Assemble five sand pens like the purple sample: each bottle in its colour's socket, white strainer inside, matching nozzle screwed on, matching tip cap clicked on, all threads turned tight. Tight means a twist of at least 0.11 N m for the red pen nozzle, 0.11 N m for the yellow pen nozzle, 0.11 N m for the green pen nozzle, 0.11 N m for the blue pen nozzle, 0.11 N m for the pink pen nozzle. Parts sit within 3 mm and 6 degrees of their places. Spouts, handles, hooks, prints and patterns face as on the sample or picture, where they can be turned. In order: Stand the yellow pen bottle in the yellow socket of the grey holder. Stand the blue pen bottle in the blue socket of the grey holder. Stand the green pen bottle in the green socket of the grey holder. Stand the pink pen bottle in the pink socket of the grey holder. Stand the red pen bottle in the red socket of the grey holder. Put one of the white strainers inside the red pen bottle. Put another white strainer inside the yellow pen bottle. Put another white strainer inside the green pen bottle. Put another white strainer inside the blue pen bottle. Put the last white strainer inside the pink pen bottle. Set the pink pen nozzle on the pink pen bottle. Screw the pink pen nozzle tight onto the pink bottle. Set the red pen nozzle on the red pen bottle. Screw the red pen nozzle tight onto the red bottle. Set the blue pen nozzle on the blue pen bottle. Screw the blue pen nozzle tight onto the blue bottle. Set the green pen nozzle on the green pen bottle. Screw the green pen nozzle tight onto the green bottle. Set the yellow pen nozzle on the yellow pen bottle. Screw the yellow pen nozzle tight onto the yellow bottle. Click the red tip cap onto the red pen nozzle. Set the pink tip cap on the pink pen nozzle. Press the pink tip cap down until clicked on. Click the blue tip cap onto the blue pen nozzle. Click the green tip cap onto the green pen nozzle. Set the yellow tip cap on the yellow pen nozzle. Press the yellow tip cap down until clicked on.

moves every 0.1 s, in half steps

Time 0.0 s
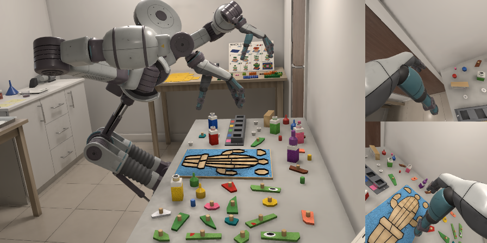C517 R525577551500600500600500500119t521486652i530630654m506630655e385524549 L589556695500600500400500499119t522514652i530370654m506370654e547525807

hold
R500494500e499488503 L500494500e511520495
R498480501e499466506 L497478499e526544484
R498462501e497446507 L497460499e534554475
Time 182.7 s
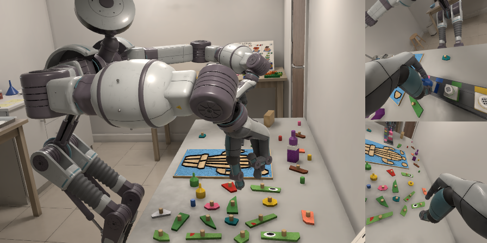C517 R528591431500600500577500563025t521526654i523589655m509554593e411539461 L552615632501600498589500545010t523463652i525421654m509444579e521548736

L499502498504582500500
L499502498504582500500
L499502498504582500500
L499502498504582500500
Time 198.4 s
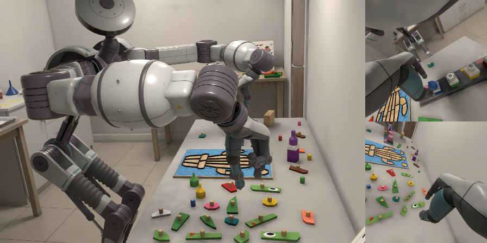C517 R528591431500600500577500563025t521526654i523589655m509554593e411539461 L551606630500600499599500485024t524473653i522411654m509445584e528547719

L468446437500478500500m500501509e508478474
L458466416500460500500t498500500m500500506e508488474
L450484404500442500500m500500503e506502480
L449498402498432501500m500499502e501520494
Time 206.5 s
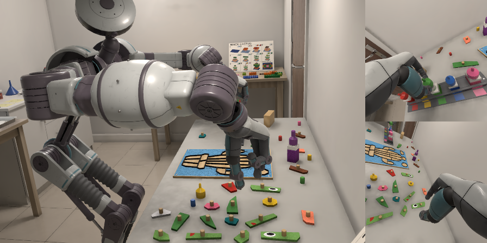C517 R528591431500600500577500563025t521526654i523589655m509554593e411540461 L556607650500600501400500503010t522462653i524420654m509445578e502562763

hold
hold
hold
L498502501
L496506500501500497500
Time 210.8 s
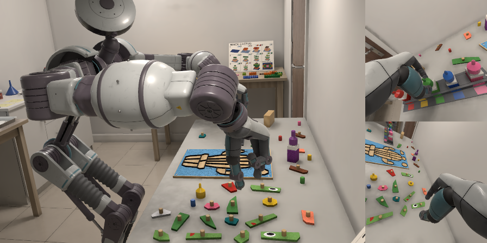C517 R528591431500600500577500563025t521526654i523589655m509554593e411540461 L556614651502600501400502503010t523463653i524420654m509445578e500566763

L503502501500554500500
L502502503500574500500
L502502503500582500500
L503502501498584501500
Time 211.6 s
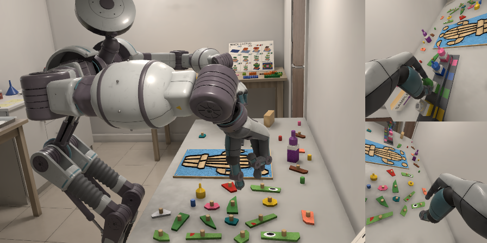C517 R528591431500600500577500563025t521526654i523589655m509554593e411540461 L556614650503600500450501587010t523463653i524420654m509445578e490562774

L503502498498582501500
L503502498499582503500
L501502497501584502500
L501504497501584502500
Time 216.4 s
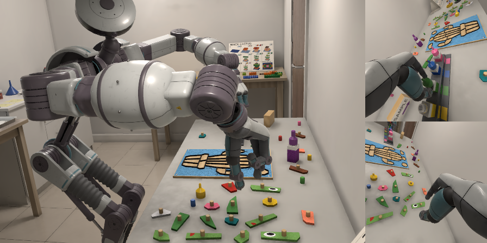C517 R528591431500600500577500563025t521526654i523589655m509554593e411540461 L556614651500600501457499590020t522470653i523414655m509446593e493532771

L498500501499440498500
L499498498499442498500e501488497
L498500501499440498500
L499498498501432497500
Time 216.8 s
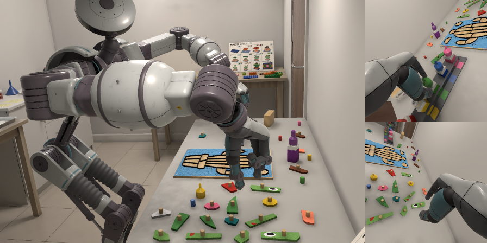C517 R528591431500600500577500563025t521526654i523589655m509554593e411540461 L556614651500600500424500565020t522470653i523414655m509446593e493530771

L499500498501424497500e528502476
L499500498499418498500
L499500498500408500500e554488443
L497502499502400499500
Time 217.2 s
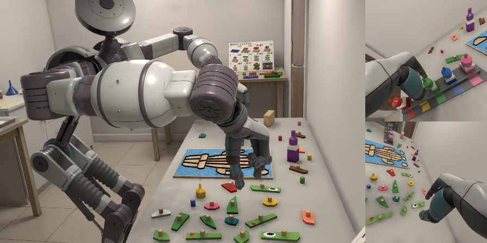C517 R528591431500600500577500563025t521526654i523589655m509554593e411540461 L556614651500600499401500515020t522470653i523414655m509446593e500531765

L498500497504394500500e579480400
L498500497503390501500
L499500498503388501500e574492387
L499500498504400500500
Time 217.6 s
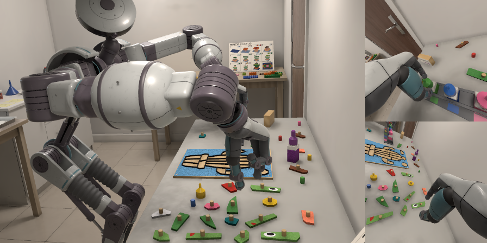C517 R528591431500600500577500563025t521526654i523589655m509554593e411540461 L556614651501600498417499443020t522470653i523414655m509446593e514529746

L497500499506436501500
hold
hold
hold
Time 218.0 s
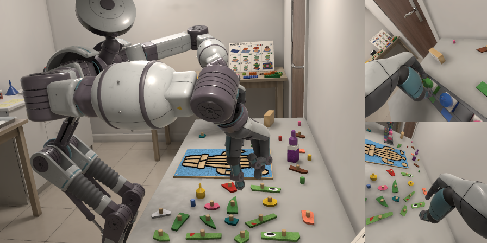C517 R528591431500600500577500563025t521526654i523589655m509554593e411540461 L556614651501600500437500423020t522470653i523414655m509446593e519530738

L499500498t499501500
Lt499498500i500503500
L501500497500504500500t499494500i500506500
Lt500491500i501506500
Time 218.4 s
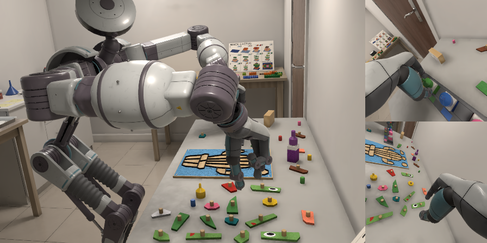C517 R528591431500600500577500563025t521526654i523589655m509554593e411540461 L555614650500600500436501423017t521468653i523416655m509446593e519530737

Lt501494499i501507499m500500499
L500500500500520500500t502485496i503516495m500500496
L500502500500550500500t503475491i505527490
L500502500500572500500t502473491i504527490m500500496
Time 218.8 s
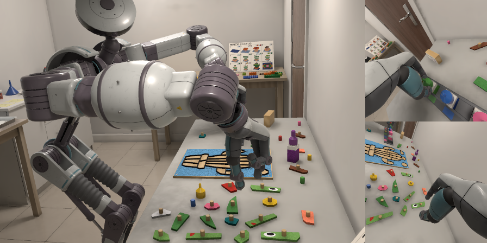C517 R528591431500600500577500563025t521526654i523589655m509554593e411540461 L556614650500600501429501430011t522464653i524420654m509446590e517530741

L499502503500580500500t503473491i504527490m500500496
L499504503498582501500m500500496
L501504502498582501500m500500496
L501502502498582501500m500500496
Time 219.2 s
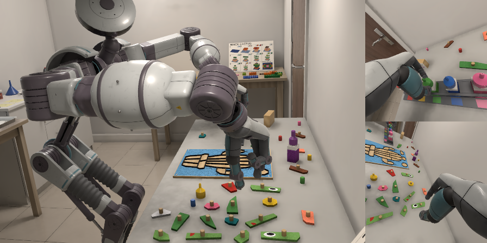C517 R528591431500600500577500563025t521526654i523589655m509554593e411540461 L556614650500600501401500484010t521463652i524420654m509446585e507532756

L501502502498582501500
L500502500498582501500m500500496
L500504500498582501500
L500504500498582501500
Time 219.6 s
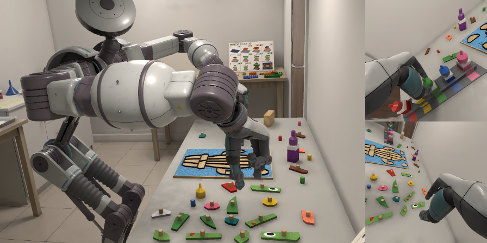C517 R528591431500600500577500563025t521526654i523589655m509554593e411540461 L556614650500600502408500539010t521463652i524420654m509446580e497535768

L501504502497580502500m500499498
L501504502497580502500
L501504502497580502500
L500502500499582503500
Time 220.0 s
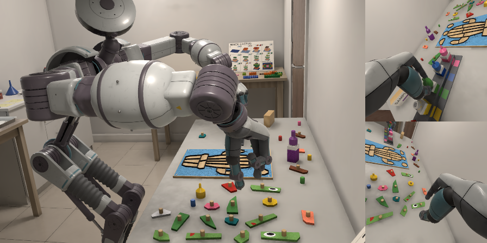C517 R528591431500600500577500563025t521526654i523589655m509554593e411540461 L556614650501600501442500582010t521463652i524420654m509445579e493536772

L502502499499582503500
L502504499499582503500
L502504499499582503500
L501504497501582502500
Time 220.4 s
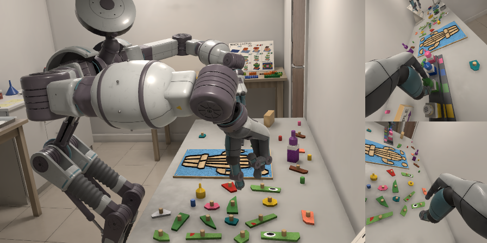C517 R528591431500600500577500563025t521526654i523589655m509554593e411540461 L556615650501600500495500600010t521463652i524420654m509445578e497540769

L501502497501582502500
L498502497502582503500
L499504498502582503500
L499504498502580503500
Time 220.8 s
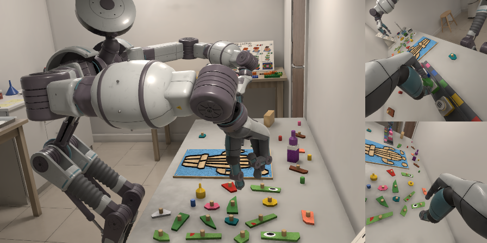C517 R528591431500600500577500563025t521526654i523589655m509554593e411540461 L556615650501600500549500587010t521463652i524420654m509445578e506545759

L499504498503580501500
L499504498503582501500
L499504498503582501500
L499504498504582502500
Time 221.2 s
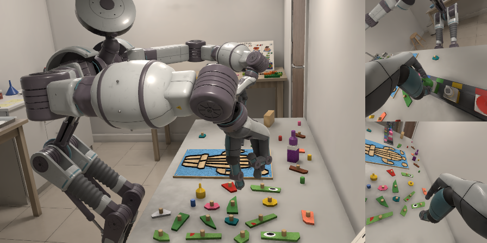C517 R528591431500600500577500563025t521526654i523589655m509554593e411540461 L556615649501600499588500548010t521463652i524420654m509445578e515548746

L497502499504582500500
L497504499504582500500t505473491
L498504501504580500500
L498502501504580500500
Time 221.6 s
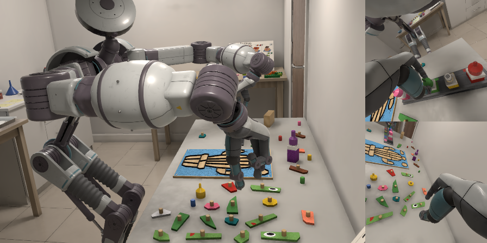C517 R528591431500600500577500563025t521526654i523589655m509554593e411540461 L556615649501600499600499494010t521463652i524420654m509445578e522550734

L498502501504582500500
L498504501504582500500
L498504501504582500500
L498502501503580498500
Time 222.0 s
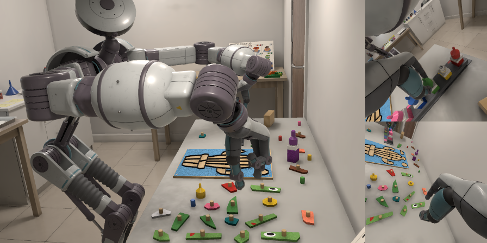C517 R528591431500600500577500563025t521526654i523589655m509554593e411540461 L555615649500600499581500442010t522463652i524420654m509445578e525549727

L498502501502580499500
L499502503502572499500
L501502502502544499500
L501502502502516499500
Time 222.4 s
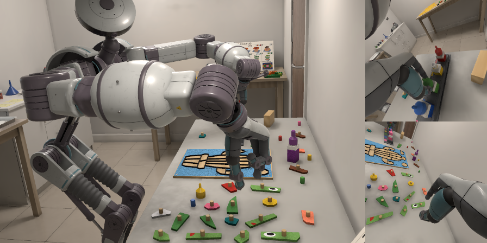C517 R528591431500600500577500563025t521526654i523589655m509554593e411540461 L555615650500600500546500411010t522463652i524420654m509445578e526541724

Lt505474491i504526491
Lt504475492i503524492
Lt504476492e499486498
L500502500500502500500t502489497i502511497
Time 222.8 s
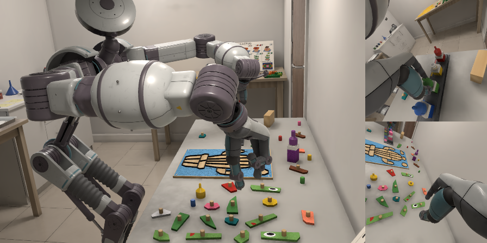C517 R528591431500600500577500563025t521526654i523589655m509554593e411540461 L555615650500600500546500411010t522463652i523420654m509445578e526540724

Lt499500500i501500500e500476496
L500504500500502500500t500501500i501500500
Li500499500
Lt500500499
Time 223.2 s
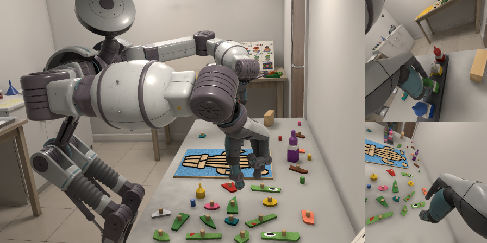C517 R528591431500600500577500563025t521526654i523589655m509554593e411540461 L555615650500600500544500410014t522465653i524418654m509445578e526537723

L500500500t500501500i500498500
L500500500500470500500t500502500i500498500
L502498499500428500500t500502500i499498500e499512506
L503500498498400501500i500499500
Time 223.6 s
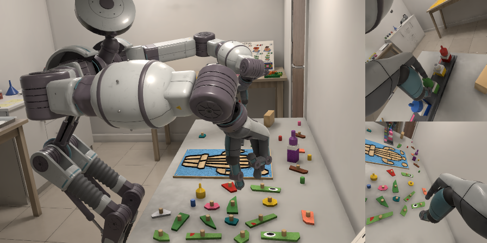C517 R528591431500600500577500563025t521526654i523589655m509554593e411539461 L555615650501600501569500428017t521467652i523416654m509445578e526538723

L504498500498392501500i500501500e490514530
L501500502498392501500t500502500i500501500m500501504
L501498502498392501500t500502501i499499500m500501508e478512556
L503498501498392501500i499498500m500501510
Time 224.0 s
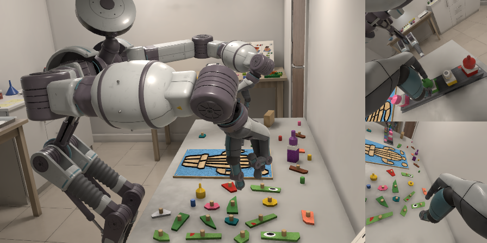C517 R528591431500600500577500563025t521526654i523589655m509554593e411540461 L556615649501600501600499493018t521469653i523416654m509446584e523541731

L504500502498392501500m500500508e463506577
L502500503497394499500m500500503
L501498502497394499500i500499500m499500503e448500591
L501498502496392500500m499500503
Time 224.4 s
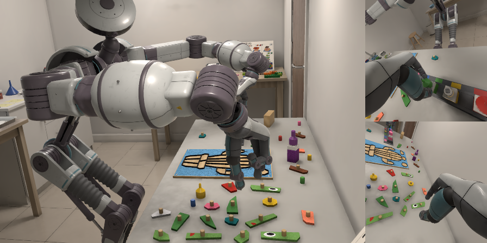C517 R528591431500600500577500563025t521526654i523589655m509554593e411540461 L556615650500600502579499561019t521470653i523414654m509446590e516542746

L501496502496392500500e434494595
L500498504496394498500
L499498503496396498500e433478579
L501498502496404498500
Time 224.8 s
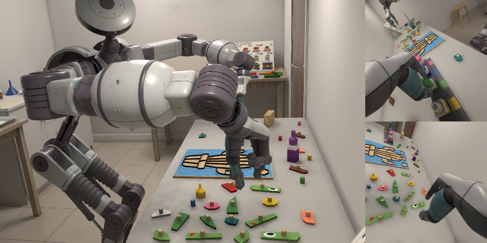C517 R528591431500600500577500563025t521526654i523589655m509554593e411539461 L556615650499600502518498598020t521470653i523413654m508446592e503540762

L500498500496416498500
L498500501496426498500
L498498501496432498500e467476527
L498498501497434499500
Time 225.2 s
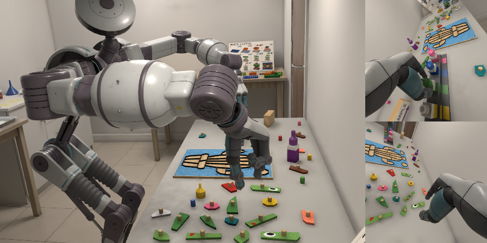C517 R528591431500600500577500563025t521526654i523589655m509554593e411539461 L556615650499600501474499596020t521470653i523413654m508446592e495536770

L498498501499436498500
L498498501499438498500e487508513
L498500501501436497500
L500500500501434497500
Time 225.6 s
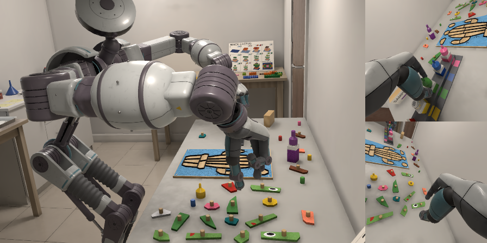C517 R528591431500600500577500563025t521526654i523589655m509554593e411540461 L556615651499600501431499572020t521470653i523413654m508446592e493535772

L501498497501432497500
L499500498499426498500
L498500501501418497500e537502465
L498500501502408499500
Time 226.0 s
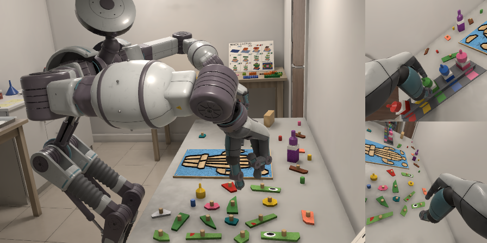C517 R528591431500600500577500563025t521526654i523589655m509554593e411540461 L556615651499600500406499534020t521470653i523413654m508446592e497537769

L499498498502400499500e569490425
L498502497502394499500
Re501502502 L500500496503394498500e579490395
L498500497504420500500
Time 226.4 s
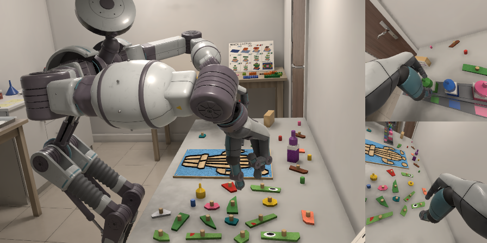C517 R528591431500600500577500563025t521526654i523589655m509554593e411540461 L556615650500600498409500458020t521470653i523413654m508446592e510536753

L499500498504458500500
hold
L499498503
hold
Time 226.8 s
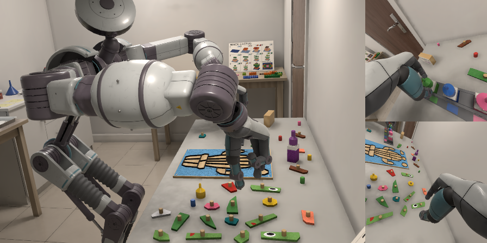C517 R528591432500600500577500563025t521526654i523589655m509554593e411540461 L555615650500600500414500448020t521470653i523413654m508446592e514536747

L500500500
hold
hold
L500502500
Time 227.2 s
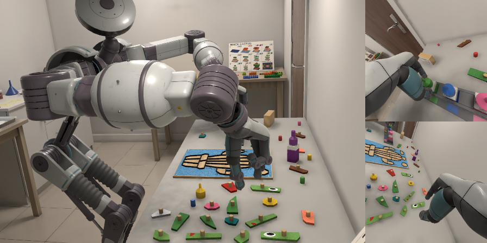C517 R528591431500600500577500563025t521526654i523589655m509554593e411540461 L556615650500600500414500449020t521470653i523413654m508446592e514536747

hold
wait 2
Lt500498500
L500500500500502500500t500495500i500504500
L500500500500504500500t500495500i500507500
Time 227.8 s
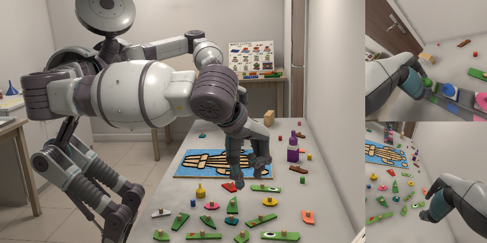C517 R528591431500600500577500563025t521526654i523589655m509554593e411540461 L556615650500600500414500449016t521467653i523415654m508446592e514536747

Lt500495500i501509501
L500500500500510500500t500496500i500504500
L500500500501536502500t501495499i501504499
L500502500501564502500t501485496i502513496m500500497
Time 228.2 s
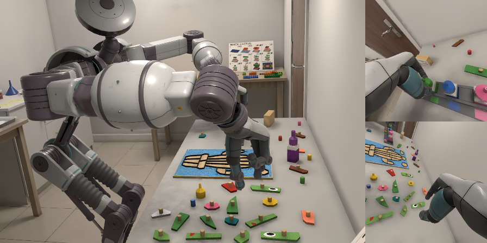C517 R528592431500600500577500563025t521526654i523589655m509554593e411540461 L556615650500600501407500464012t522465653i523419655m508446592e512536750

L502502503498578501500t502476492i504522492m501500496
L502502503497582499500t503472490i505528490
L501502502497582499500m500500496
L500502500498584501500t503471490i504529489m500500496
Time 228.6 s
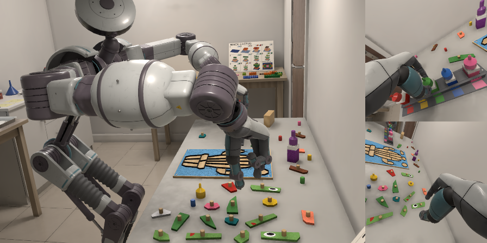C517 R528591432500600500577500563025t521526654i523589655m509554593e411540461 L556615650500600501402500519009t521462653i525420655m509446587e502538764

L500502500498584501500m500500496
L503504501498582501500m500500496
L501504502497582502500
L501502502497582502500m500500496
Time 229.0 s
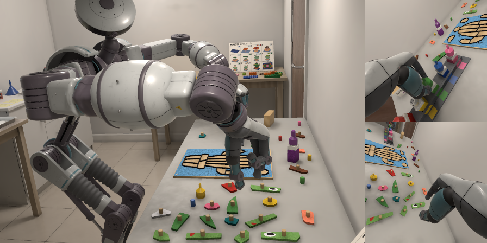C517 R528591431500600500577500563025t521526654i523589655m509554593e411540461 L556615650500600502423499564009t521462653i523420654m509446583e494540772

L502502499497582502500
L502504499498582501500
L502504499498582501500m500499498
L502502499499582503500
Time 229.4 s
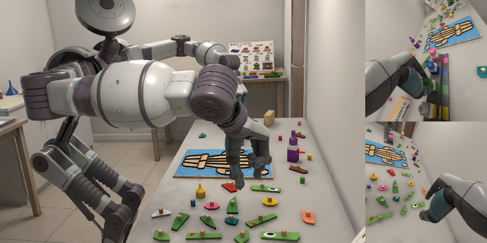C517 R528591431500600500577500563025t521526654i523589655m509554593e411540461 L556616650501600501476500597009t521462653i523420654m509445579e494541772

L501504497499584503500
L501504497499584503500
L501504497501582502500
L498504497501582502500
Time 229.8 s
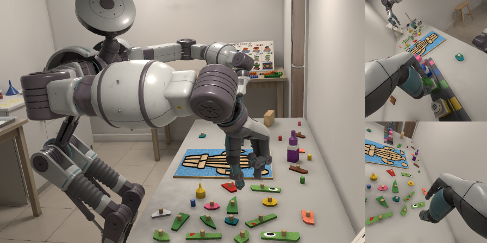C517 R528591431500600500577500563025t521526654i523589655m509554593e411540461 L557616650501600500532500595010t521462653i523420654m509445579e502546764

L498502497502584503500
L499502498502584503500
L499504498504578502500
L499504498503564501500
